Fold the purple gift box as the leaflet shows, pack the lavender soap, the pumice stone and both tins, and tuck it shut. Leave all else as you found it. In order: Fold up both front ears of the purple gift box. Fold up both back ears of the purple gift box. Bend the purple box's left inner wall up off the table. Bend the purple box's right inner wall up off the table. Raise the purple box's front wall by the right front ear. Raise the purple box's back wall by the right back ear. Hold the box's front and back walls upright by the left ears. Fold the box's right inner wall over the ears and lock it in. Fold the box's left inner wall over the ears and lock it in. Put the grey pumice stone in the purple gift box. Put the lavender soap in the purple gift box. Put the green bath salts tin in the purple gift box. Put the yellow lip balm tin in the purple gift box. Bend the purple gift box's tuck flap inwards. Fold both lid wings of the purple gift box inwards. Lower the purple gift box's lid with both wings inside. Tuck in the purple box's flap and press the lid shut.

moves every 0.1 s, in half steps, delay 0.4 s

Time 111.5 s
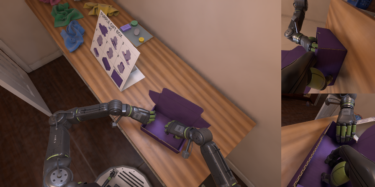C563 R543721298500600501418500558026t515526624i521567625m504568625r487568621l473570609e588673215 L515716323553574542426516565007t515460622i522438625m504438624r487438621l472438609e400697310

L500502504499504494500
L500500504498504492500
L500500504498506492500
L500498504498506492500
L500496504496504493500
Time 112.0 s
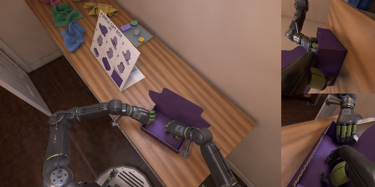C563 R543721298500600501418500558026t515526624i521567625m504568625r487568621l473570609e588673215 L514716323554574540427517566007t515460622i522438625m504438625r487438621l472438609e400697310

L498494505496504493500
L498492505495506491500
hold
hold
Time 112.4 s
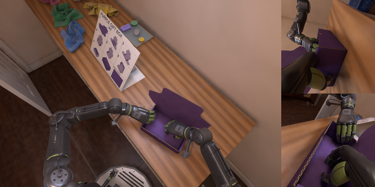C563 R543721298500600501418500558026t515526624i521567625m504568625r487568621l473570609e588673215 L515716323556574538428520567007t515461623i522438625m504438625r487438621l472438609e400698310

hold
Lt503481492i499510497m500505498r500502499l500501500
Lt500501500i500501500m500501500r500501500l500501500
L500492500494502501500t500502500i500498500m500498500r500498500l500498500
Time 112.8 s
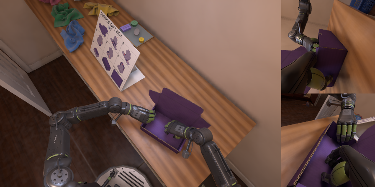C563 R543721298500600501418500558026t515527624i521568625m504568625r487568621l473570609e588673215 L515716324557574536429521568008t515461623i521438625m504438625r487438621l473438609e400698310

Rt501498501 L499494498490498515500
L501496497487494523500e524472519
Ri499500500 L503500496486492528500
L502502495487492532500i500503499
L502502495487492532500t501501501i499501500r500503501l500502500
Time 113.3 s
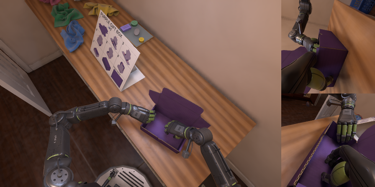C563 R543721298500600501418500558026t515527624i521568625m504568625r487568621l473570609e588673215 L515716323556575536429521567013t515464623i521436625m504437625r487437621l473437609e400697310

L503502496487492532500t501497499i499503499m501502499
L503502496487490532500t502491497i499505499m501503499
Ri501500500 L501502497487490532500t501490497i500506499
L502504495488492533500m500503499r501503499
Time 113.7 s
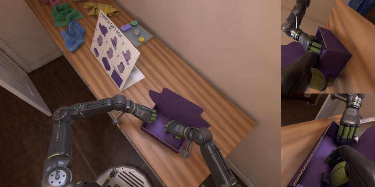C563 R543721298500600501418500558026t515526624i521567625m504568625r487568621l473570609e588673215 L514716322537588531422511562014t514464623i521434625m503435625r487436621l473436609e407692314

L502504495491494525500t502493498r501504499
L500502496495496512500t503494498i500503499l500501500
Lt504496499i500501499m500501500r500502499
Lt504498500i501500500
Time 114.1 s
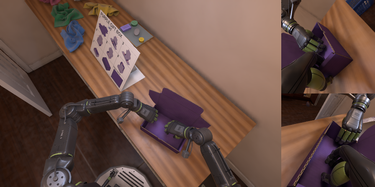C563 R543721298500600501418500558026t515526624i521567625m504568625r487568621l473570609e588673215 L513717321510597523417495555011t514462623i520436625m504436625r487437622l473438609e420686318

Lt504488496i500505498m500504499r500503499
Lt505474488i500513496m500508497r500505498
Lt506463479i499520493m500511496r501506498
Li499518493r501506498
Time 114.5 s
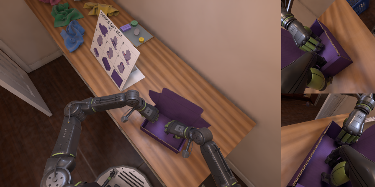C563 R543721298500600501418500558026t516526624i521567625m504568625r487568621l473570609e588673215 L513717321501598521416490553011t513463623i521437625m504437624r488438622l473438609e422685319

Li499517493m501510496r501506498l500501500
Ri500501501 Lt506467481i499517493m501510496
hold
hold
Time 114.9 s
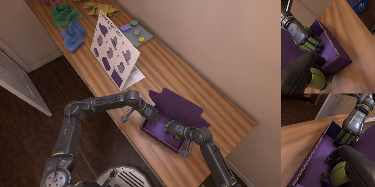C563 R543721298500600501418500558026t516526624i521567625m504568625r487568621l473570609e588673215 L512717321501598521416489553004t515459622i521440624m504439624r487439621l473439609e422685319

Rt501499501 L504500495500500500500
hold
Rt501500501i499502500
hold
Ri500503500
Ri500502500
